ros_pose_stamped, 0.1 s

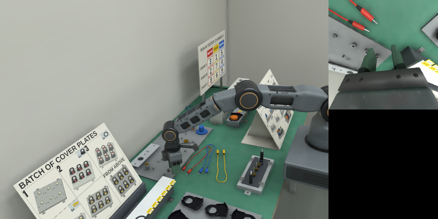R 617 261 64, 1 0 -100, -71 70 -1, 39. Base. Camera 24 1154 878, 51 -74 -44, -85 -52 -11
pose: {position: {x: 0.6172, y: 0.2610, z: 0.0641}, orientation: {x: -0.387, y: 0.922, z: -0.003, w: 0.003}}
gripper: {position: 0.0393}
base: {forward: 0.0000, left: 0.0000, turn_left: 0.000}

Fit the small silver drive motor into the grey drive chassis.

pose: {position: {x: 0.6192, y: 0.2609, z: 0.0630}, orientation: {x: -0.387, y: 0.922, z: -0.003, w: 0.002}}
base: {forward: 0.0449, left: 0.0000, turn_left: 0.000}
